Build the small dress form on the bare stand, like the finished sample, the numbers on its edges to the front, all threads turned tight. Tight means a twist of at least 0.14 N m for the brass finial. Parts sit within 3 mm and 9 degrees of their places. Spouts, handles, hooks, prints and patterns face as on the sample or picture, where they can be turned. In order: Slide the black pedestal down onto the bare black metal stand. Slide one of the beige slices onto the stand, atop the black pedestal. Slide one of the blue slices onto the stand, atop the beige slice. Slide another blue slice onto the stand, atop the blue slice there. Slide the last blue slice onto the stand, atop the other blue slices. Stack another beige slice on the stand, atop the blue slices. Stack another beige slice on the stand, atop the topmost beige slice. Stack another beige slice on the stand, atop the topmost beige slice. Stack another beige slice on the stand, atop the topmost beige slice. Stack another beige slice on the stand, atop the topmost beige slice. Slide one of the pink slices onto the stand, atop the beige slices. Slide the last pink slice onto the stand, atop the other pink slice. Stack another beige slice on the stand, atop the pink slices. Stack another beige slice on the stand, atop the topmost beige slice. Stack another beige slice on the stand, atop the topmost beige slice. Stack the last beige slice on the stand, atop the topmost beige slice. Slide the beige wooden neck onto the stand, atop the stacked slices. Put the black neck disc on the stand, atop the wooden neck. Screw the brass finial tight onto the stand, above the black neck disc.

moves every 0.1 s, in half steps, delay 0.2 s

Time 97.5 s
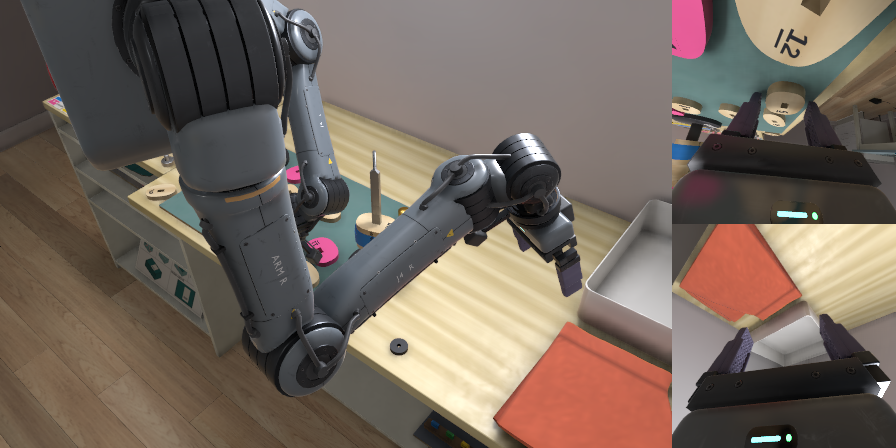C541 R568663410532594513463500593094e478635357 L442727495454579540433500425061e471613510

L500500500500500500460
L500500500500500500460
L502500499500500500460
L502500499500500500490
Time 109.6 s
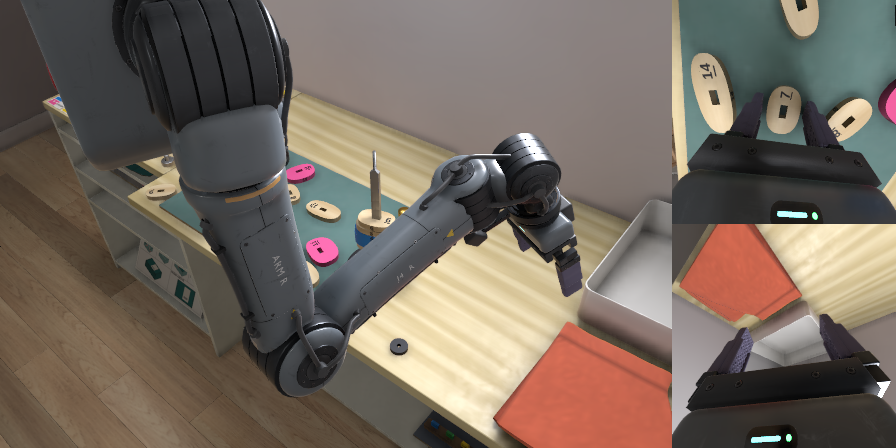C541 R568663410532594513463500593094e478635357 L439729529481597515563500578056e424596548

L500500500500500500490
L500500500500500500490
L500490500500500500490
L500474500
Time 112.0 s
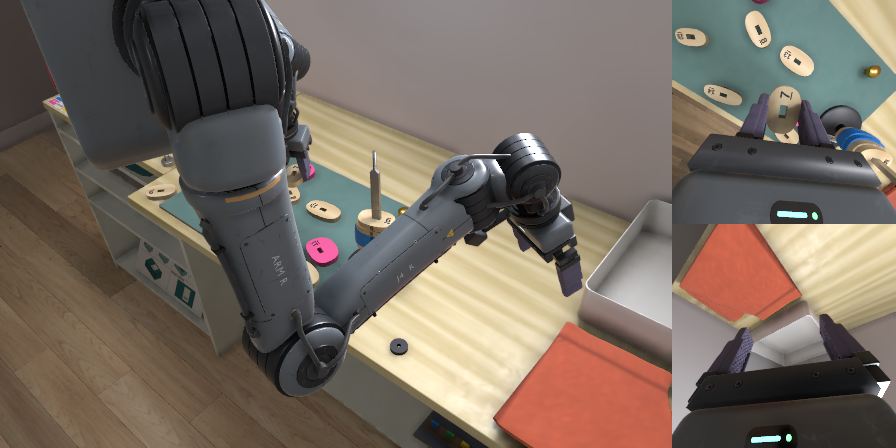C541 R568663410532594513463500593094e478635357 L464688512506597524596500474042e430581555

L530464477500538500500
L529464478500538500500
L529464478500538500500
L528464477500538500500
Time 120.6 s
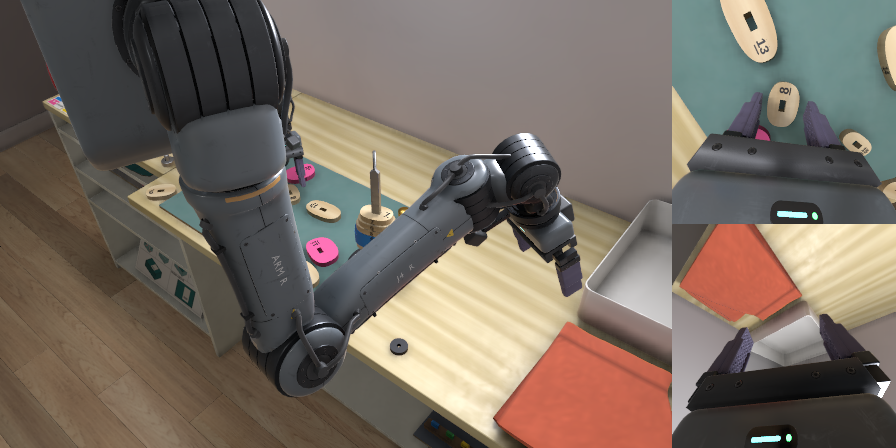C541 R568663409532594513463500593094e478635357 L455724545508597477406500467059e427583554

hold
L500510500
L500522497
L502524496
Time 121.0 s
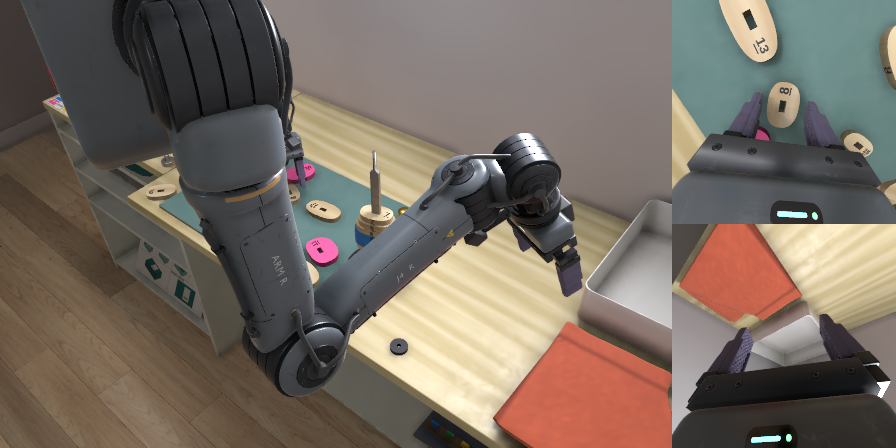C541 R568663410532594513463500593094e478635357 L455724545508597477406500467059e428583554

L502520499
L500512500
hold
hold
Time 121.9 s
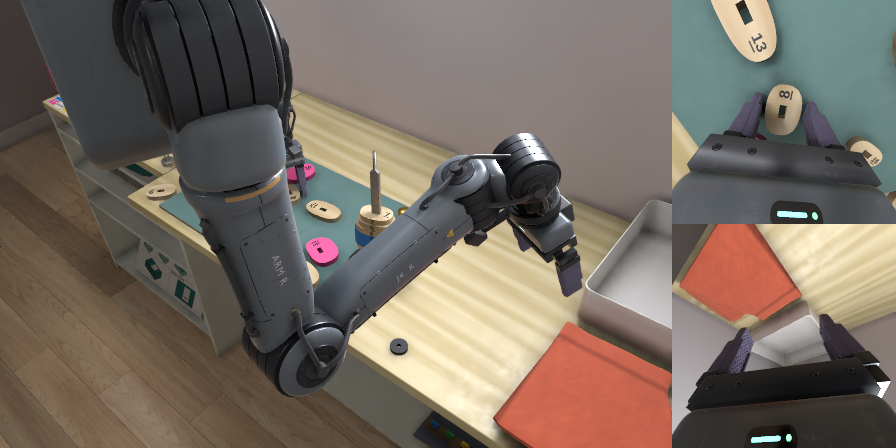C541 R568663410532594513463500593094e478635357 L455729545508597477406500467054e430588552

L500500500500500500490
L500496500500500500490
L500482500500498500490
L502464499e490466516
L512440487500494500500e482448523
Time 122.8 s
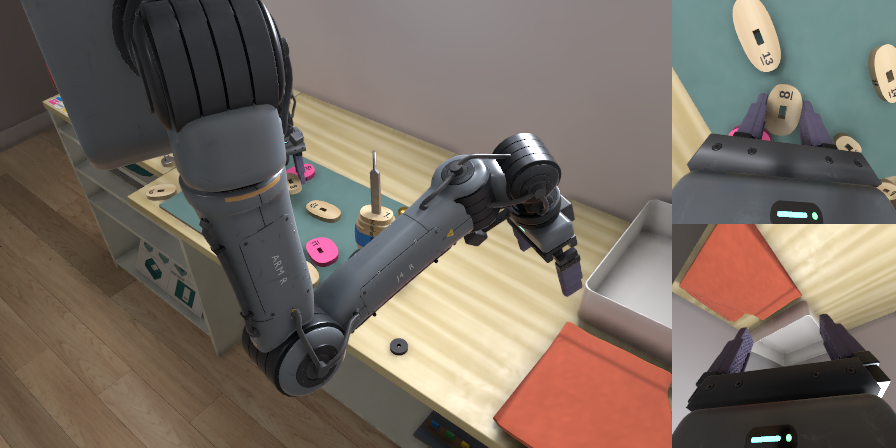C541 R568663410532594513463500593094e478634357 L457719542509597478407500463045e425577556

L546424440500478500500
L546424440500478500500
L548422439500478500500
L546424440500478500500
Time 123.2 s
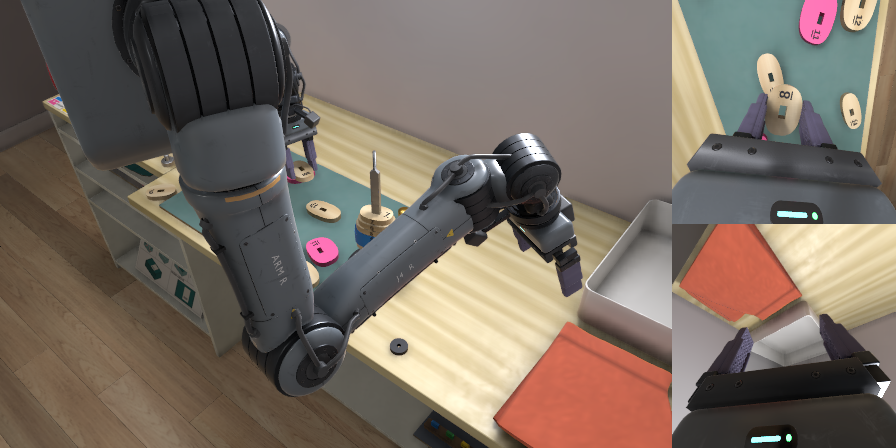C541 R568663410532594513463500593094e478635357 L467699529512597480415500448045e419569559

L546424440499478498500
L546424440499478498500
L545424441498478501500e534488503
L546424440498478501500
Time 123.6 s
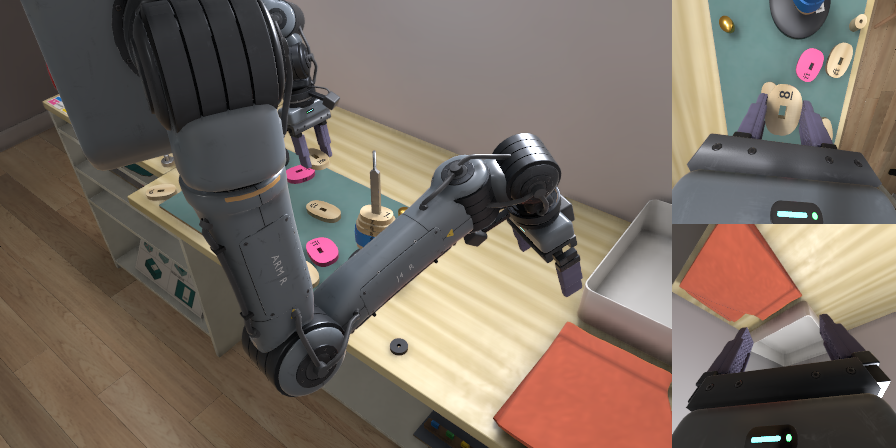C541 R568663410532594513463500593094e478635357 L478682515516597482425501434045e419565559

L548424442500476500500
L546424440500476500500
L546426440500478500500
L548434439500478500500
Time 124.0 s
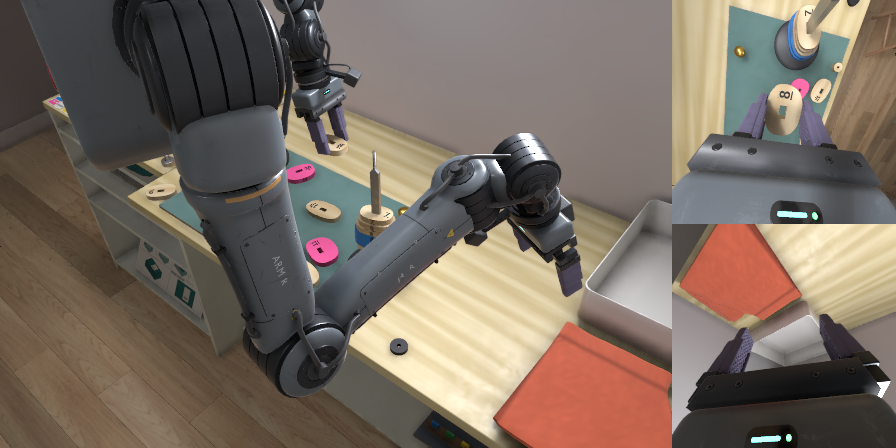C541 R568663410532594513463500593094e478635357 L488665503519597485438500422045e427563560

L549446437498480501500
L550468435500484503500e612494468
L546492437501486502500e610498460
L538504449500490500500
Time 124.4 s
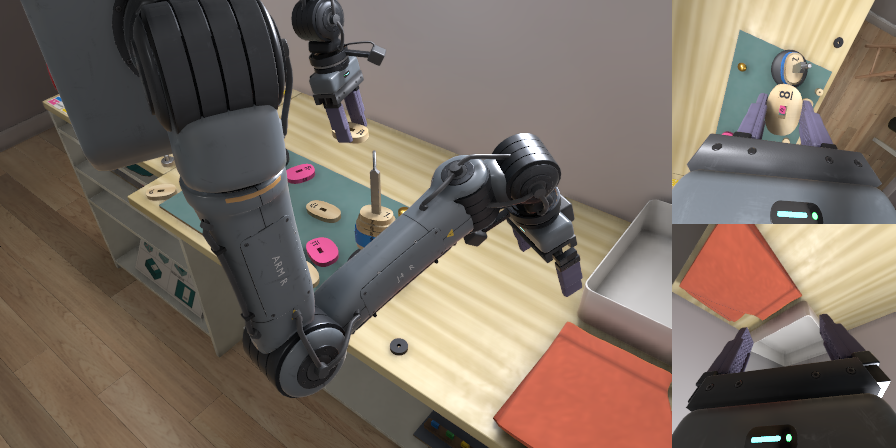C541 R568663410532594513463500593094e478635357 L498650489521597488451500413045e446561558

L526508465499494498500
L514504483
hold
hold
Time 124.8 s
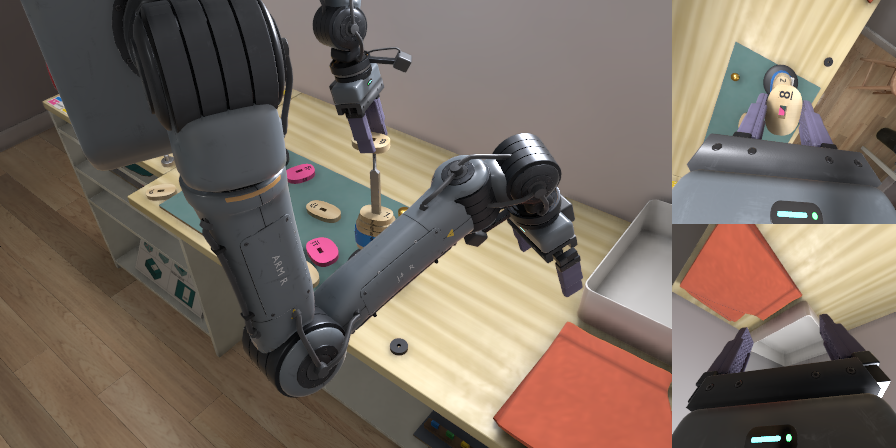C541 R568663409532594512463500593094e478635357 L507650478522597490458500409045e464562550

hold
L498510501500500500507
L498522501
L500530500
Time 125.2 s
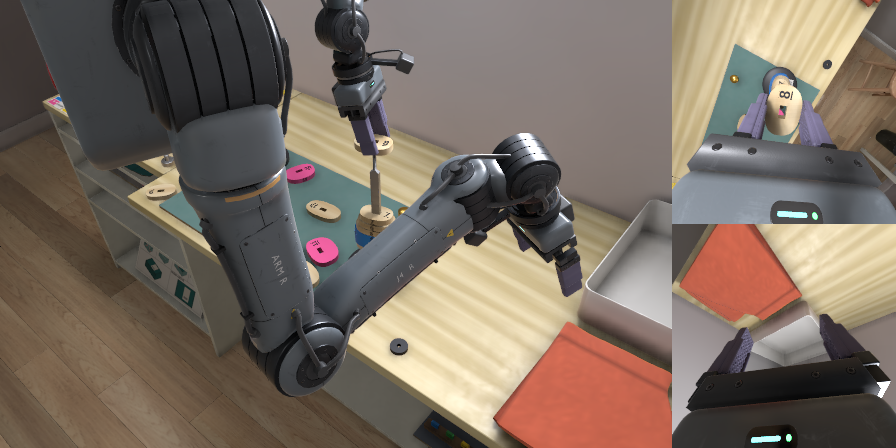C541 R568663410532594513463500593094e478635357 L507650477522597490458500409045e465562550

L502536499500498500500
L500546500
L500554500500500500500
L500548500
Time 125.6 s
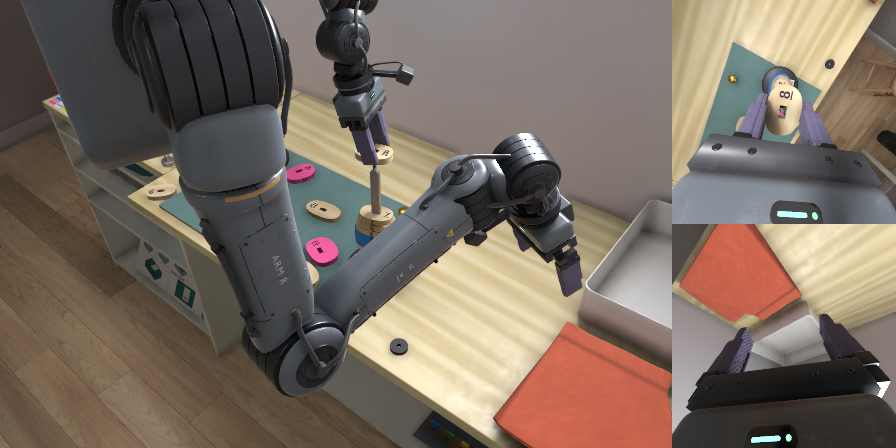C541 R568663410532594513463500593094e478635357 L507656477522597490458500409046e465566549

L500538500
L498536501
L500534500499500498500
L499520498492500488500
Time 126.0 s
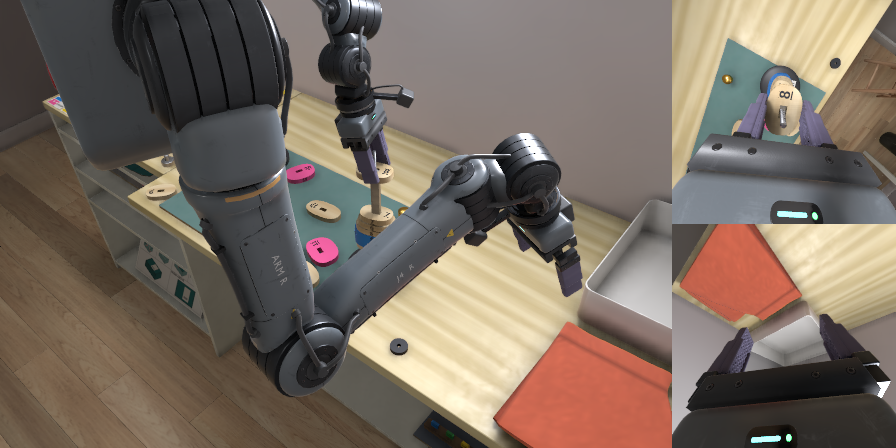C541 R568663410532594513463500593094e478635357 L507667477522597490458500409046e464572548

L499504498489500478500
L499498498487500472500
L499496498485500470500
L499496498485500470500e426502521
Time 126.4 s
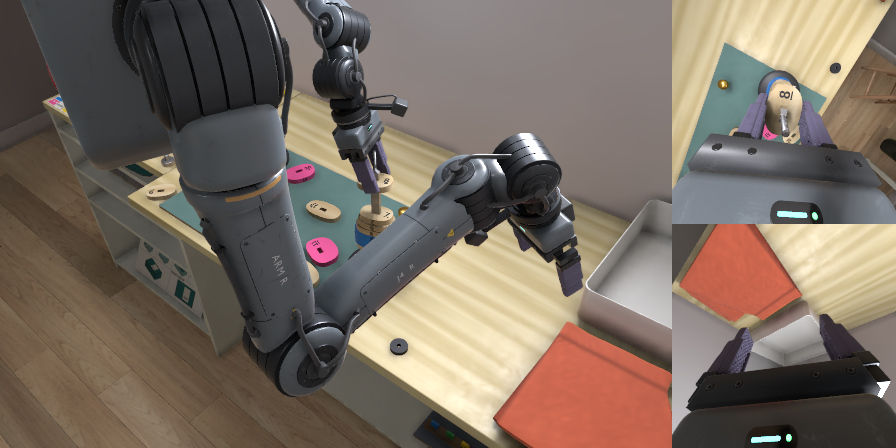C541 R568663410532594513463500593094e478635357 L507671477530594486458500409046e456575551

L499496498489500475500
L500500500494500490500
L500508500501500504500
L500528500504500507500
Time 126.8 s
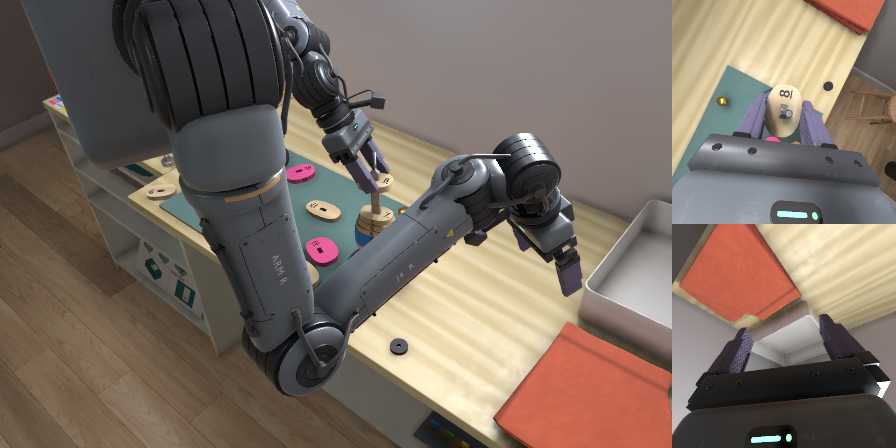C541 R568663410532594513463500593094e478635357 L507671477547585478458500409046e441577555

L500550500502500506500
L499566498
L499568498
L498550501
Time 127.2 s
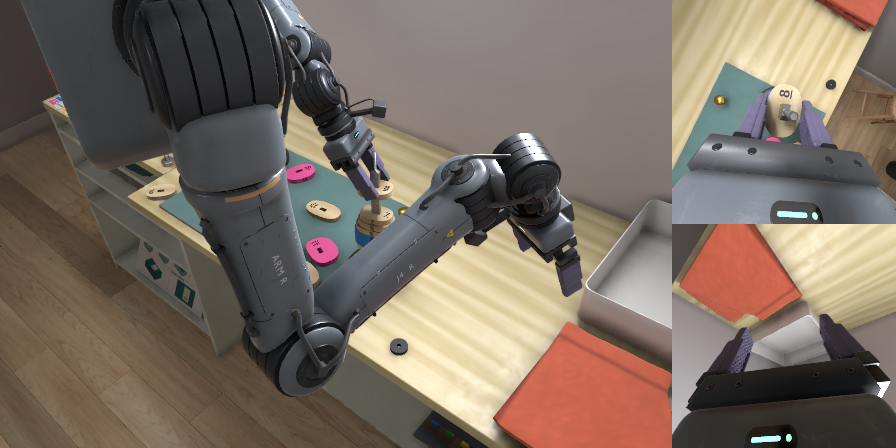C541 R568663410532594513463500593094e478635357 L507677477546586479458500409046e444579553

L500528500
L500512500
hold
hold
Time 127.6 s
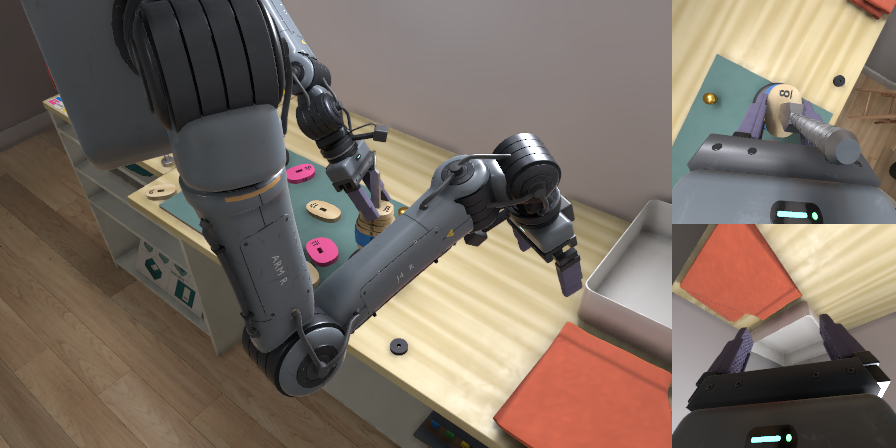C541 R568663410532594513463500593094e478634357 L507688477546586479458500409046e445585551

L500500500500500500510
L500500500500500500508
hold
hold
hold
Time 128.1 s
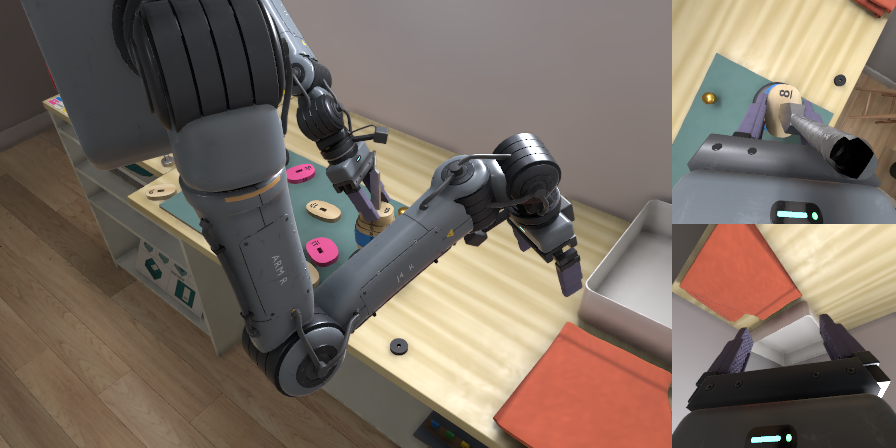C541 R568663410532594513463500593094e478635357 L507688477546586479458500409048e446585550

L500500500
L493496504
L479490510
L456482522
L430476535501498502500
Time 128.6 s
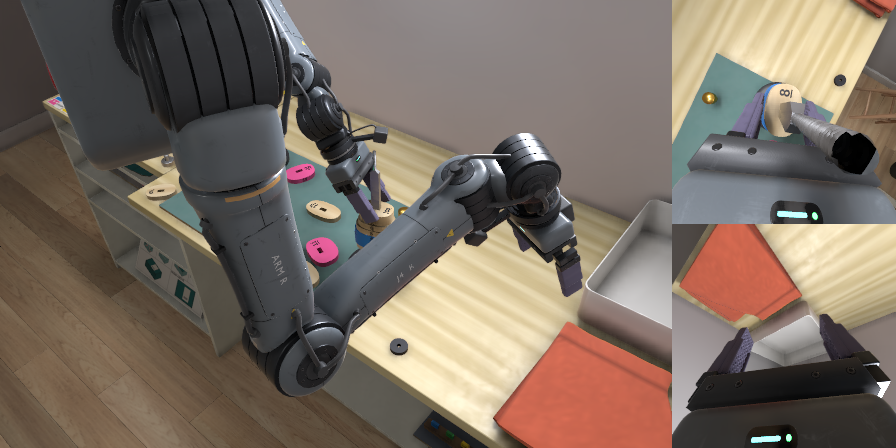C541 R568663409532594513463500593094e478635357 L507688478546586479458500409054e445585551

L412486548505496509500
L407506555506492516500
L407522557507490520500
L406528559509490524500
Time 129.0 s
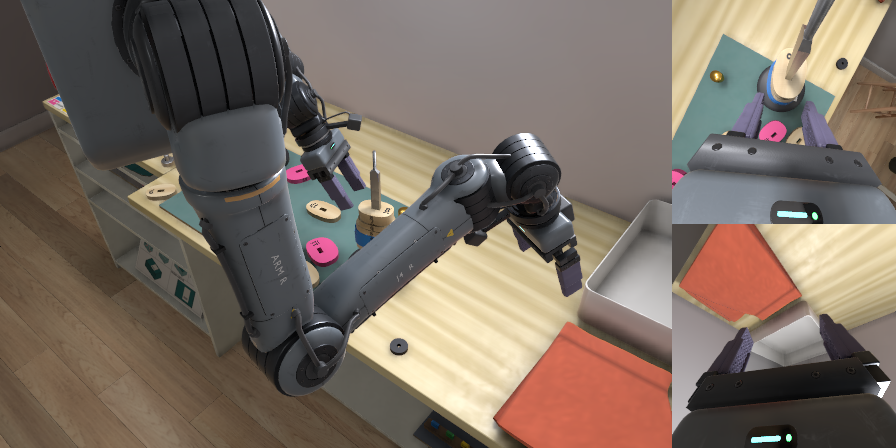C541 R568663410532594513463500593094e478635357 L493684485544588481460500408054e432579556

L406530559509490524503e464478507
L404530560509490524500
L407528560509490524500
L406528559508488525500
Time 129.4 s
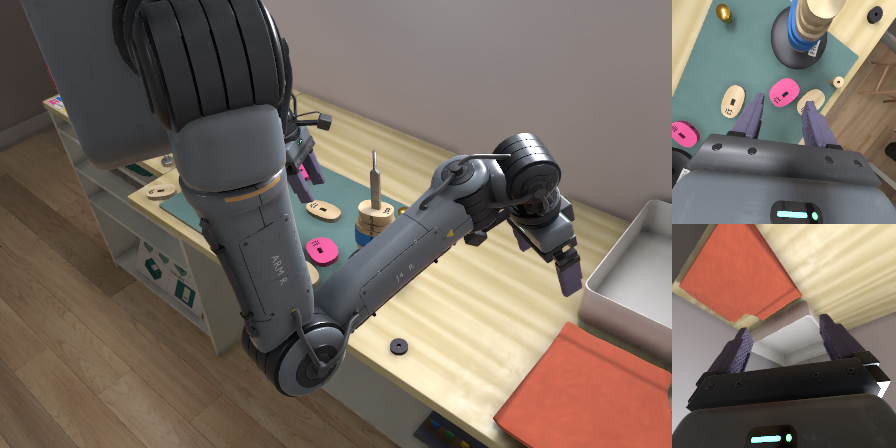C541 R568663410532594513463500593094e478635357 L475689496531594488466500406054e421574558

L406528559507488523500
L404528560507488523500
L403528558506490526500
L404526557505490525500
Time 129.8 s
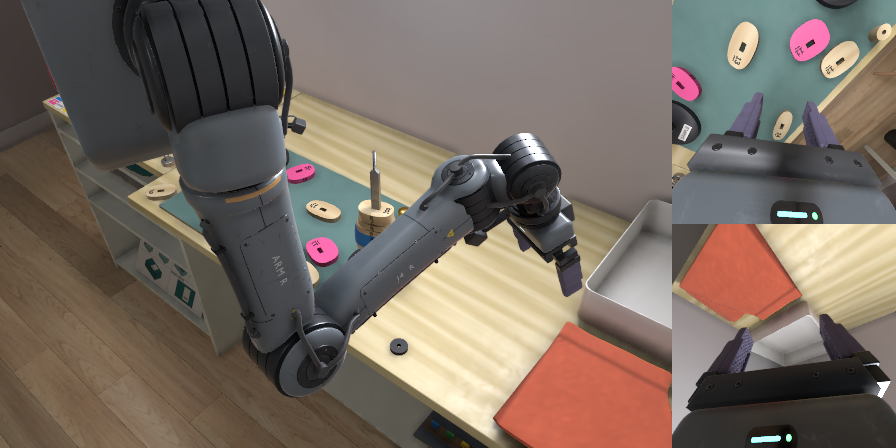C541 R568663410532594513463500593094e478635357 L454695509515599496474500403057e413570558

L406526559505490525500
L403526558503488526503
L407526557503488526500
L404526557505490525500e490510495
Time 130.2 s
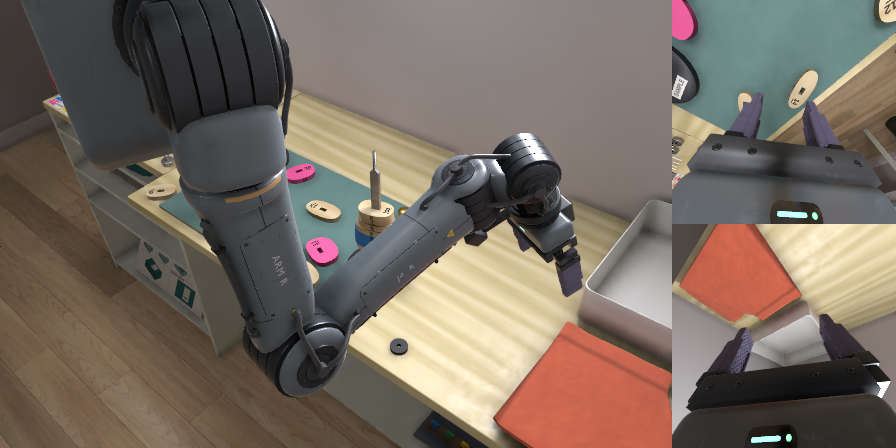C541 R568663410532594513463500593094e478635357 L430702523494600501483500401057e408568557

L406526556505490525500
L403524556503490526500
L407524557501490526500
L406524556501488526500
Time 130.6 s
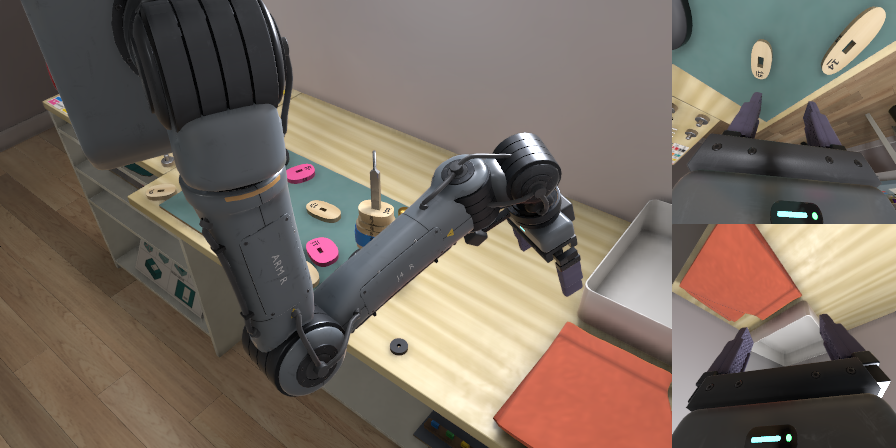C541 R568663410532594513463500593094e478634357 L408708536475597502491500400060e407570557

L406524556502488524503
L406522556499490524500
L410526552499492524500
L421536546500492521500
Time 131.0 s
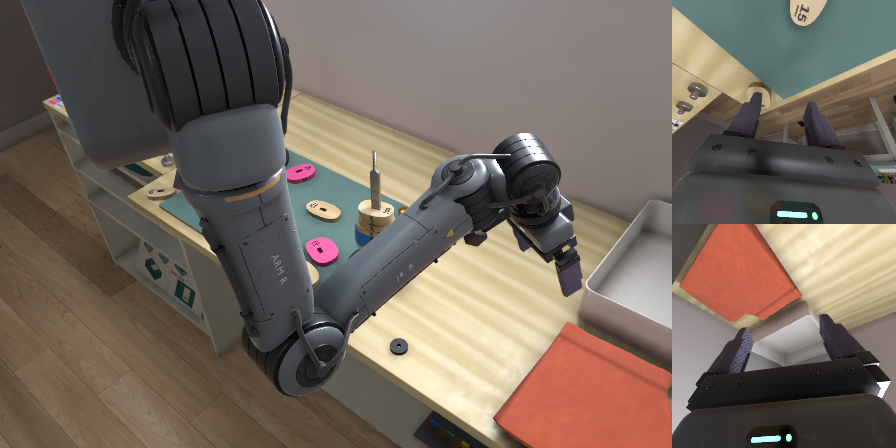C541 R568663410532594513463500593094e478634357 L387713548457590500500500400060e409576555

L443542532500494516500
L470542517501496507500
L490530506
L498514501501500502500
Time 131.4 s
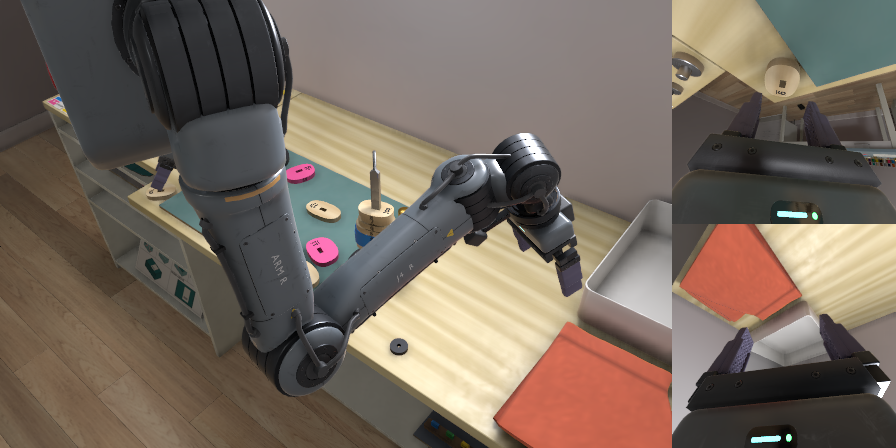C541 R568663410532594513463500593094e478634357 L370721558444582496506500400060e414589551

hold
hold
hold
hold
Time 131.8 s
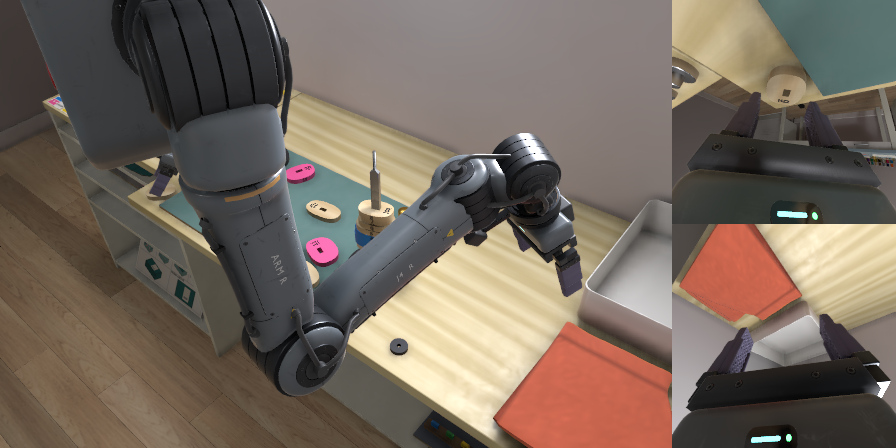C541 R568663410532594513463500593094e478634357 L369725559443582496507500400063e416594548

hold
L500510503
L501522504
L501524502
L501520502
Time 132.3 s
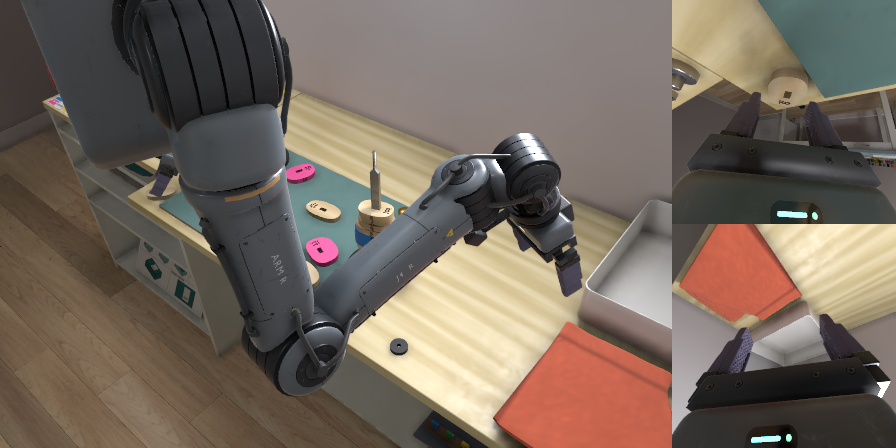C541 R568663410532594513463500593094e478634357 L369726559442582496507500400063e416595548

L500512503
L500504500
hold
L500500500500500500460
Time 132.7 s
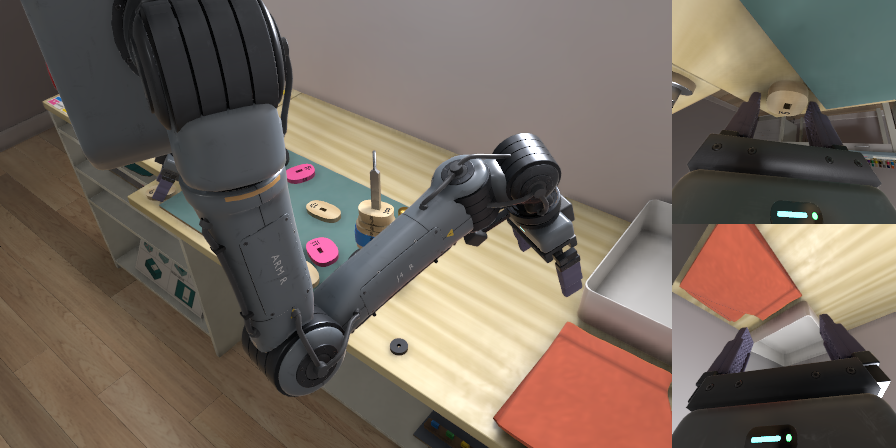C541 R568663409532594513463500593094e478634357 L369730559442582496507500400063e417600544

L500500500500500500460
L500500500500500500460
hold
L500500500500500500460
L500500500500500500490
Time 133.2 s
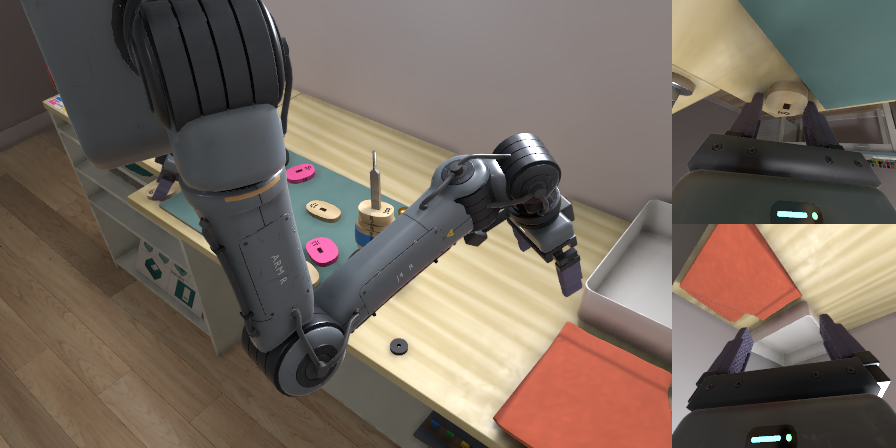C541 R568663410532594513463500593094e478634357 L369730559442582496507500400050e417600544

L500496500500500500490
L500478500500498500490
L506458498500496500500
L521444488500488500500
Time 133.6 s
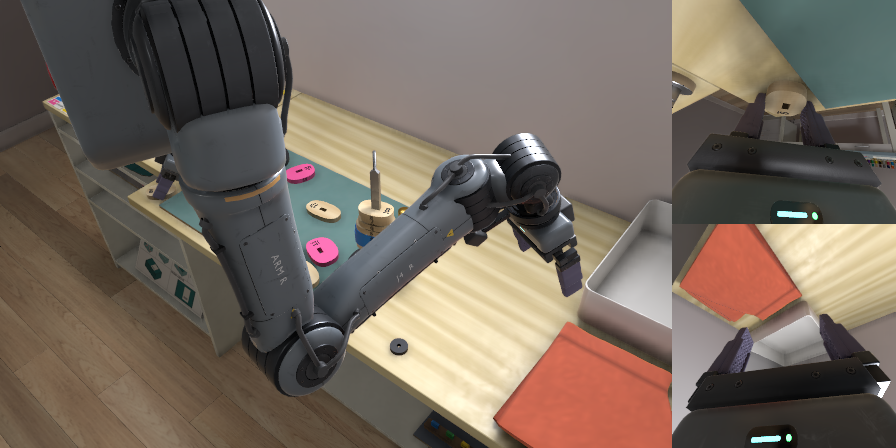C541 R568663409532594513463500593094e478634357 L369729559442582496507500400050e417599545

L541440471499476498500
L553448460500468500500
L560456457498462501500
L565460453498460501500
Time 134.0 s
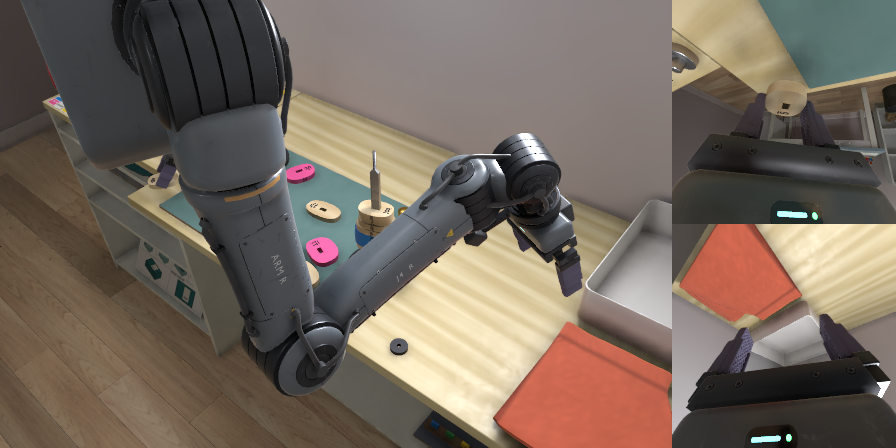C541 R568663410532594513463500593094e478634357 L375717555444582489520501402050e414587552

L565458453498460501500
L566460455500462500500
L566460455500462500500
L566460455497462500500
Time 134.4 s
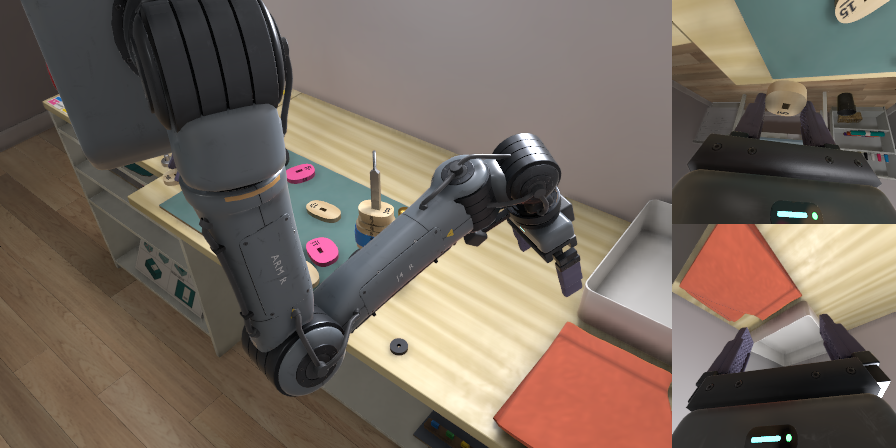C541 R568663410532594513463500593094e478634357 L390708545449582473548501412050e412578555

L566460455497460500500
L568460456500460500500
L568460456500462500500
L566460457500462500500
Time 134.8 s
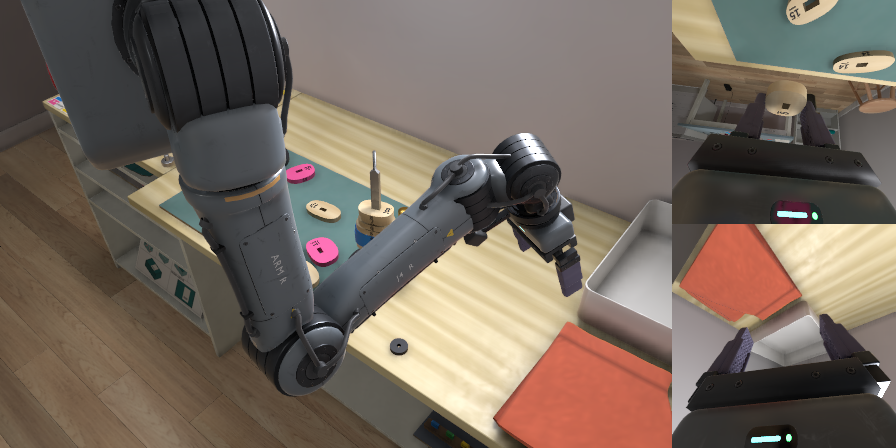C541 R568663410532594513463500593094e478634357 L404699535460582459571500430050e409572557

L566460457500462500500
L569460458499462498500
L569460458499462498500
L567460459498462501500
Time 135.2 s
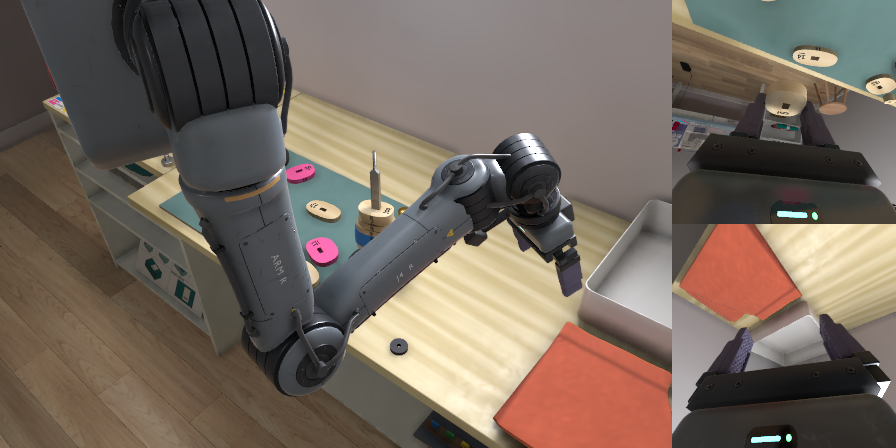C541 R568663410532594513463500593094e478634357 L417691527471582451587501450050e405566557

L569460458498462501500
L569460458499460498500
L567458459499460498500
L569458460500462500500
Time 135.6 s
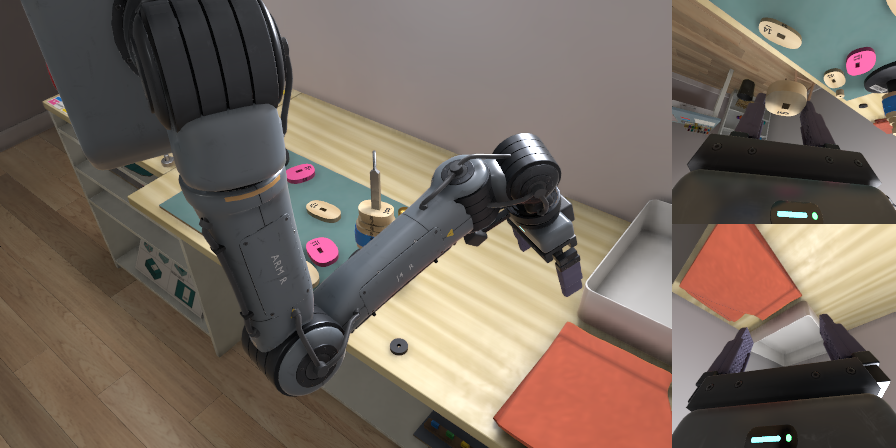C541 R568663410532594513463500593094e478634357 L435681517488582444598501481050e402561557

L569460460500462500500
L569460460500462500500
L567460462500462500500
L570460462499460498500
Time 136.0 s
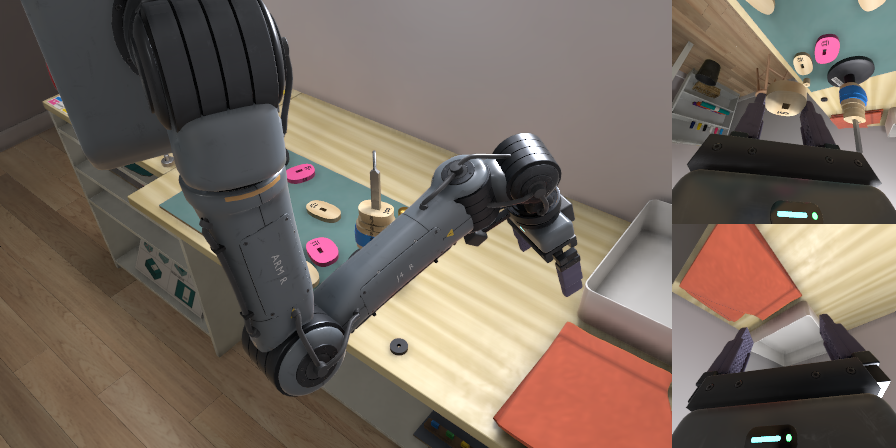C541 R568663410532594513463500593094e478634357 L450672508505582443599500510050e399557557

L569460460499460498500
L569458460500462500500
L568458463500462500500
L568460463500462500500
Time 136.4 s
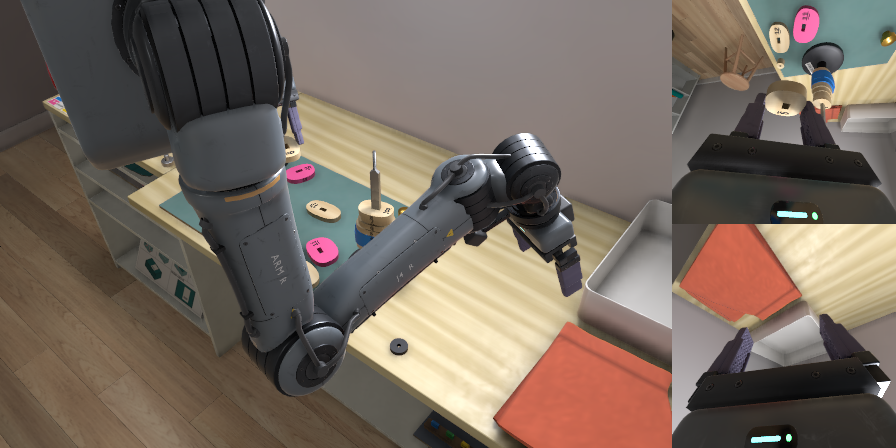C541 R568663410532594513463500593094e478634357 L465663499522582447592500539050e397555556

L568460463500462500500
L568460463500462500500
L567462465499462498500
L567466465499462498500e549526508
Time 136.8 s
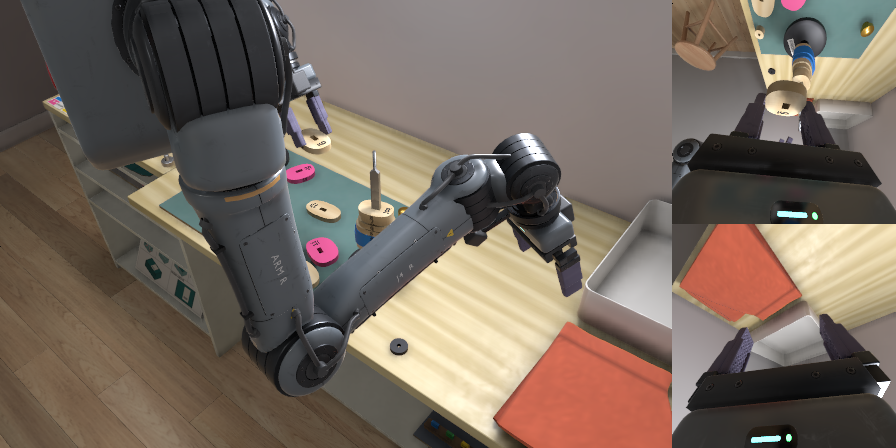C541 R568663410532594513463500593094e478634357 L480654491536582456577500564050e400557557

L567476465500464500500e566534510
L570488465500468500500
L564500464500472500500
L556506471500476500500
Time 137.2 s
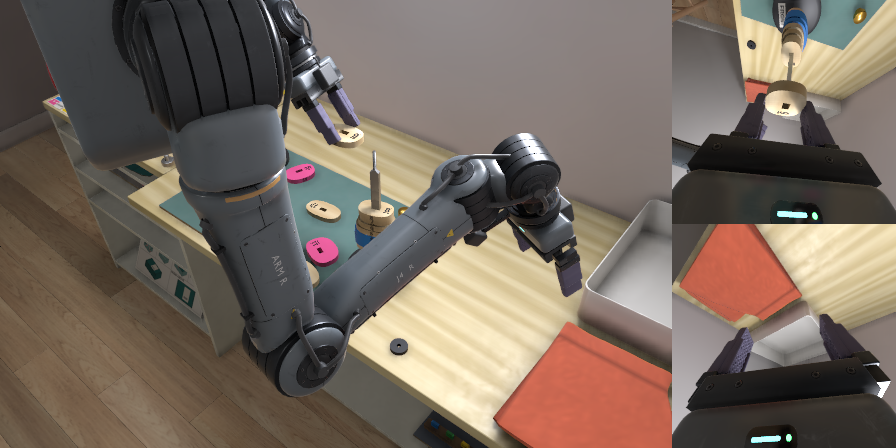C541 R568663410532594513463500593094e478635357 L493648485546582466559500581050e411563559

L544508478500482500500
L524506488500490500500
hold
hold
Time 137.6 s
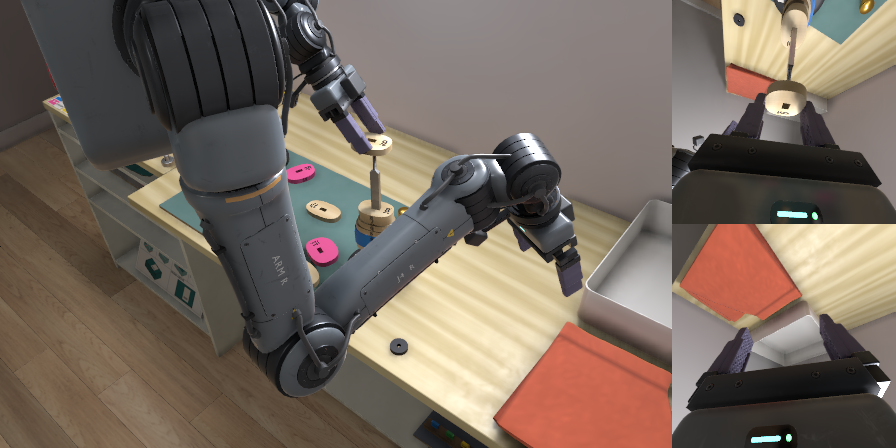C541 R568663409532594513463500593094e478635357 L506649478552582475543500590050e427573558

hold
L502510499
L502522499
L502528499
